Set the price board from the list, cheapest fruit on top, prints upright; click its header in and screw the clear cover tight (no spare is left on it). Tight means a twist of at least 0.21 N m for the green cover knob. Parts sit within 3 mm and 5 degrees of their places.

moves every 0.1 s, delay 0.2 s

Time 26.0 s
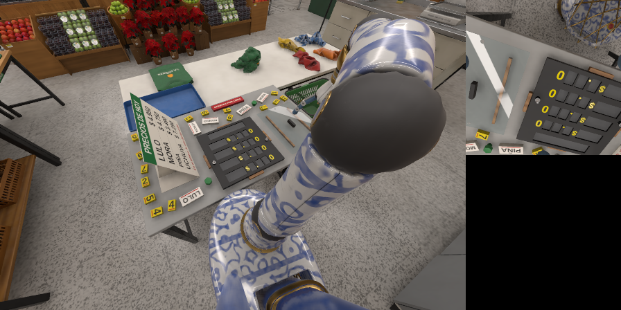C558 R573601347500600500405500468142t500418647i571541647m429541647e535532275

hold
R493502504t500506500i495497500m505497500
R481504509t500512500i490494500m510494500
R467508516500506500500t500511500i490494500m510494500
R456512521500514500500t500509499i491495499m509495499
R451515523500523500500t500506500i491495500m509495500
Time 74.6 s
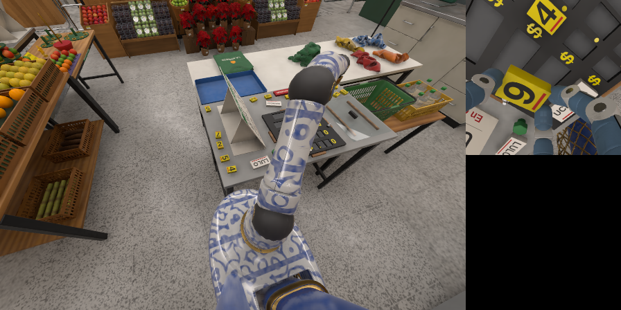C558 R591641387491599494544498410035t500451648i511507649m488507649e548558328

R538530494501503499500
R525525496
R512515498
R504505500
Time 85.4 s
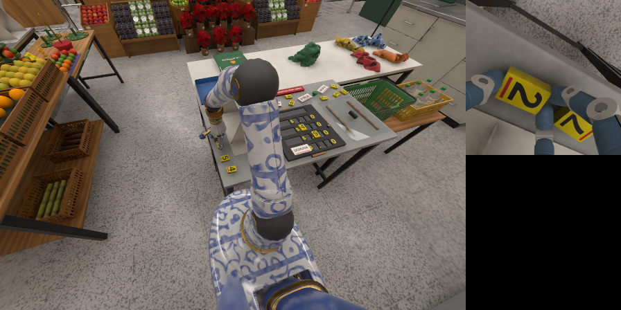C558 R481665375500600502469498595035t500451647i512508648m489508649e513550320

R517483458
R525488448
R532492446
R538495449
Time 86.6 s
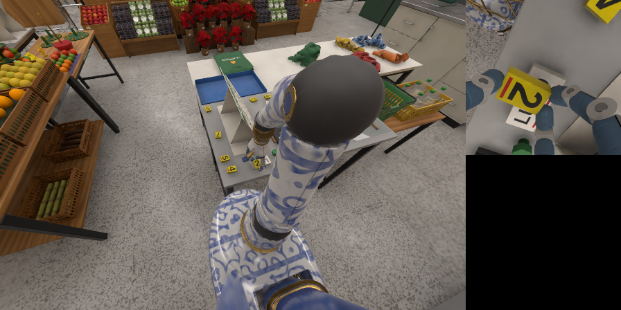C558 R530656341499600502469498595035t500451647i512508648m489508649e529533284

R562497521
R561497524
R561497526500500498500
R560497526
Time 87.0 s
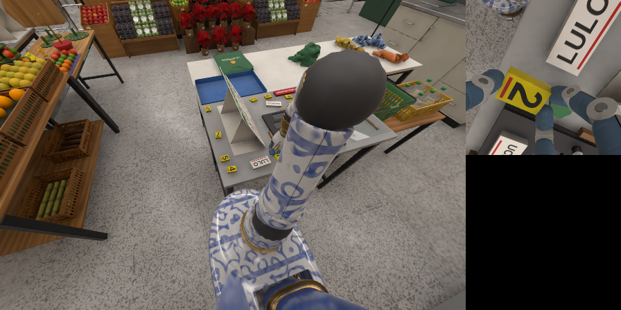C558 R556655349499600501469498595035t500451647i512508648m489508649e535535292

R560498527
R560499527
R560500527e532522525
R560501527500500499500
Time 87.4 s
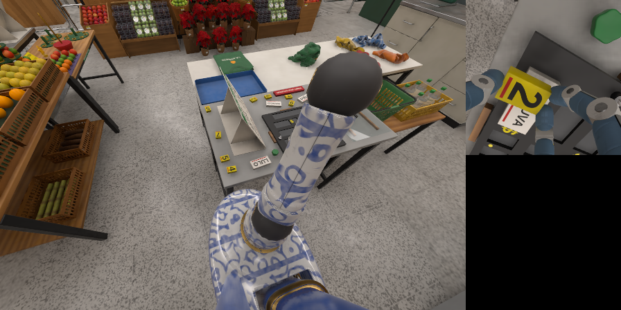C558 R580654361500600501469499595034t500451647i512508648m489508649e545540303

R560504527
R557507526
R545512520
R531514513
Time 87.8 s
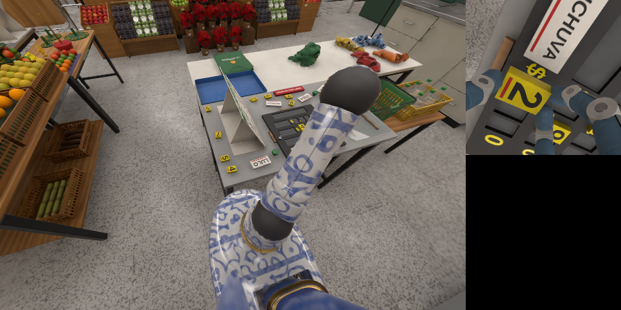C558 R605655372499600500468499595034t500451647i512508648m489508649e558551315

R516510507
hold
hold
hold
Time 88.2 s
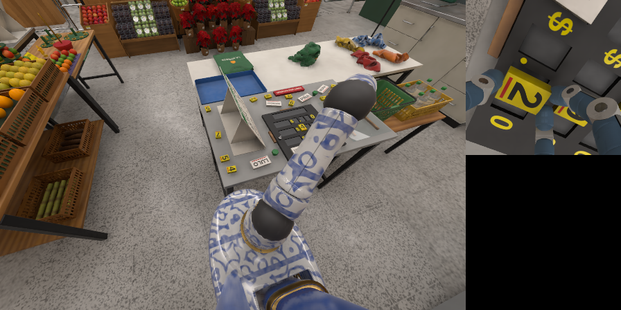C558 R616659377500600501468499595034t500451647i512508648m489508649e567561321

R501504500501500499500
R501508499502500500500
R500509499
R500507500
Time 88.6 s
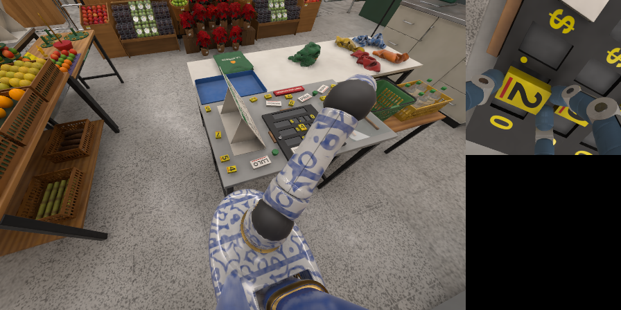C558 R616660378501600502468498595034t500451647i512508648m489508649e567561321

R499504501
hold
R500500500
hold
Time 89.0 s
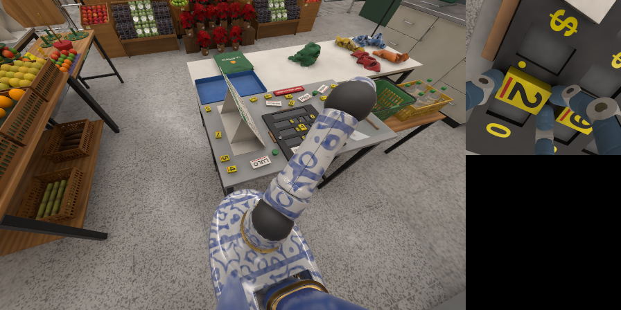C558 R616663378500600503469497595034t500451647i511508648m489508649e568562321

Rt500491500i503502500m497502500
Rt500489500
Rt500489500m497502500
Rt500496499i503502500m497501500
Rt500502500i501501500m499501500
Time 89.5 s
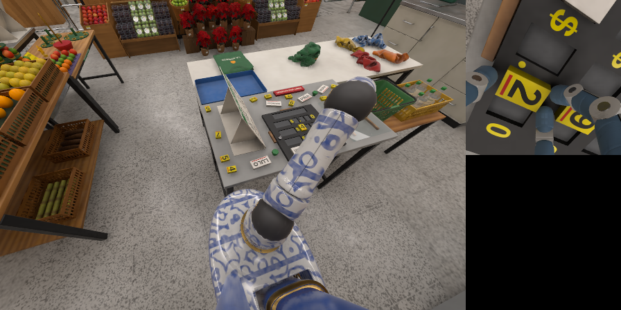C558 R616663378500600503469497595043t500443647i513509648m487509648e568562321

hold
Rt500503500
hold
Rt500501500
Rm500499500
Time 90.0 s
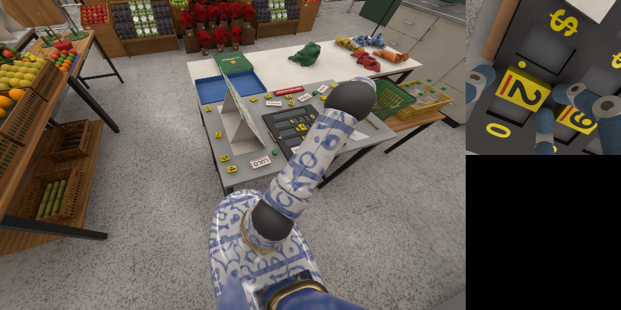C558 R616663378500600503469497595045t500444646i515510648m486510648e568562321

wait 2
R500494500
R498487498
R486483493i501500499m499500499
R472483486m498501499
R457486479i502500499
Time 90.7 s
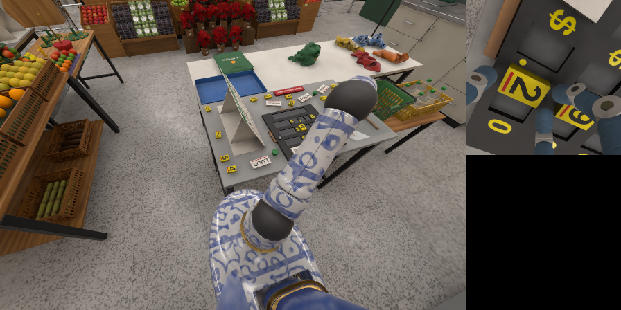C558 R616660377500600503469497595045t500444646i515510648m486509648e567560320

R447490474500501500500m499500499
R442494472500501500500
R441496472500501500500
R441498473500501500500m499500500
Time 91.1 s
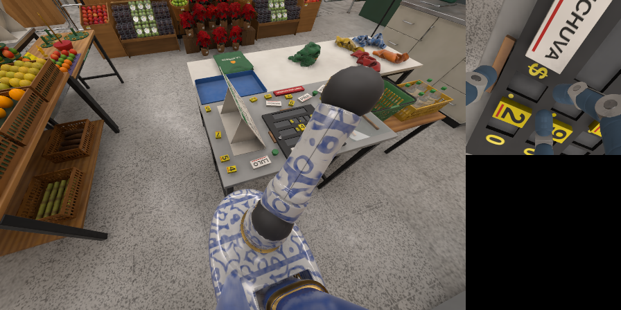C558 R599655369501600504469497595046t500444646i516510647m484510647e556548312

R440500473499502500500
R440501473499502500500
R440502473500502499500
R440503474500502499500
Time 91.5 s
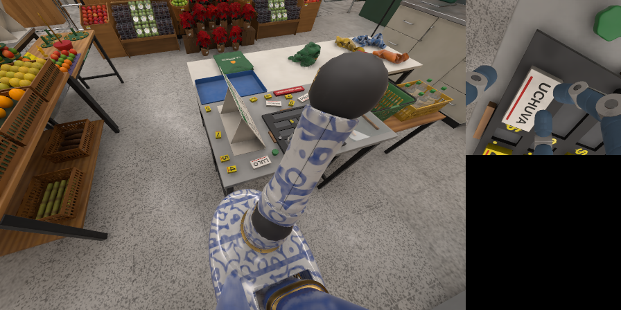C558 R575653357503600505471496596047t500444646i517510647m484509647e543538299

R439504477499502499500
R438505480499503499500
R437505483500503499500
R436504489500503499500
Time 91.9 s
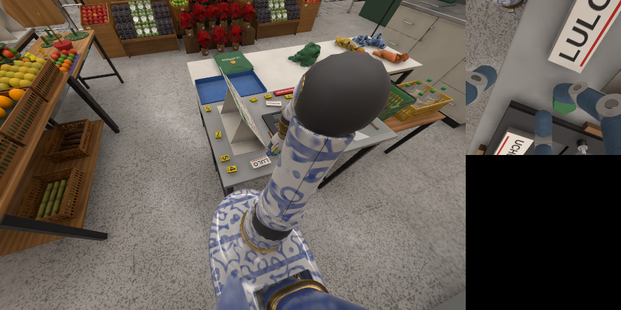C558 R550655346506600505474497596047t500444646i517510647m483509647e533534287

R435503496500504498500
R435502506500504498500
R436500515500504498500
R440499526500503498500
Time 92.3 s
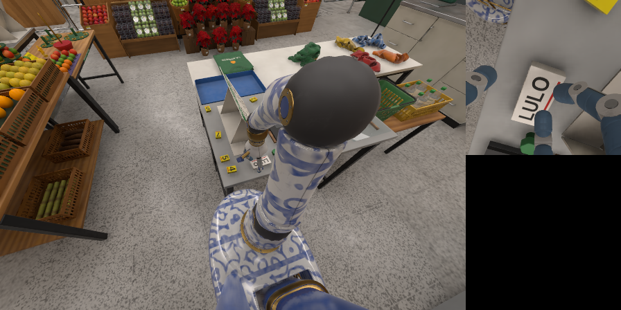C558 R523656341510599505479497598047t500444646i517510647m483509647e527533284

R445499534500503499500
R452498543501503499500
R459498551501503499500
R467499557501503499500
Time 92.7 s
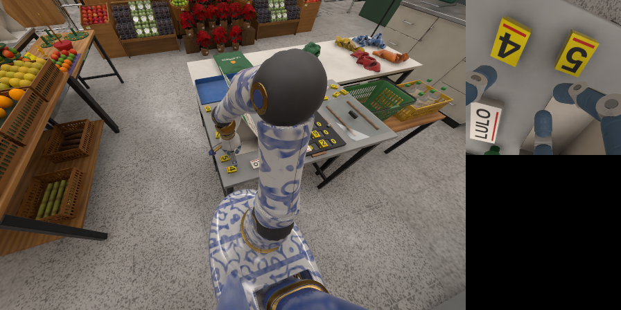C558 R498656350514599504483498599047t500444646i517510647m483509647e519537296

R474501561501502499500
R481504563501501499500
R486507561
R491512549
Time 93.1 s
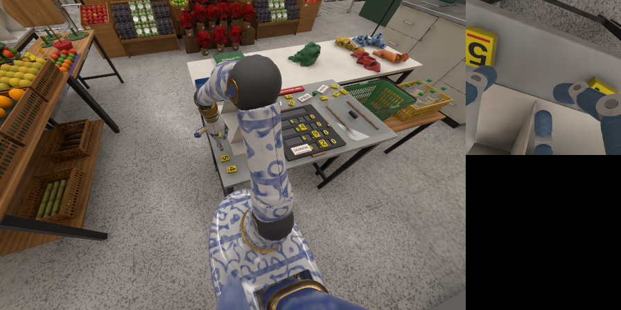C558 R483656372517599503487499599047t500444646i517510647m483509647e510547314

R495514534
R499510518
R500504507
hold
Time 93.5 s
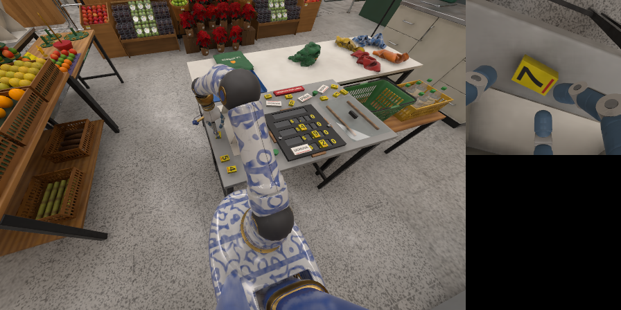C558 R479660392517598503488499599047t500444646i517510647m483509647e505560328

hold
R500503499500501500500
R500506498
R500509498
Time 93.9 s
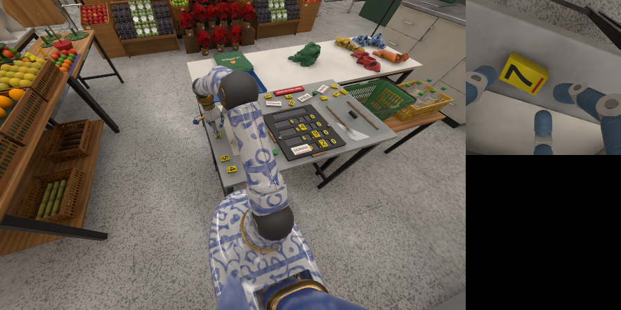C558 R478661394517599504487498599047t500444646i517510647m483509647e505561329

R501510499
R500510500
R500508500
hold
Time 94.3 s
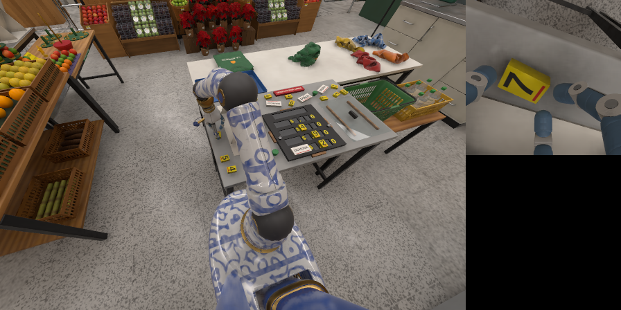C558 R479664393517598504488498599047t500444646i517510647m483509647e504562330

hold
R500500500
hold
Rt500507500i497498500m503498500
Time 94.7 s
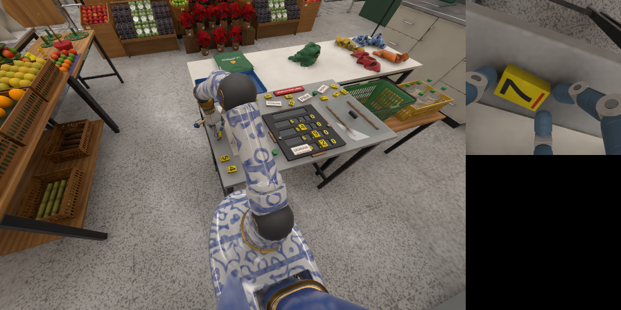C558 R479667393517598504488498599047t500444646i517510647m483509647e504563330

hold
Ri497498500m503498500
Ri497498500m503498500
Rt500503500i497498500m503498500
Rt500505500i497498500m503499500
Rt500506500i497498500m503499500
Rt500507500m503498500
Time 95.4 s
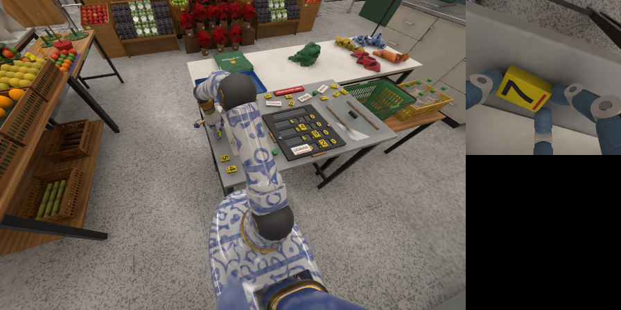C558 R479667393517599504488498599037t500450647i513508648m487508647e504563330

Ri497496499m503497500
Ri497496499m503496499
Rt500505500
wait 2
R500494500
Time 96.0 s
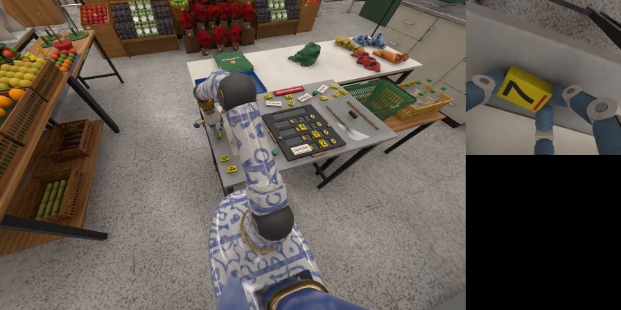C558 R479667393517599504488498599035t500452647i512508649m489508649e504563330

R500487498
R503479488
R506474476500501499500
R510470462500503500500
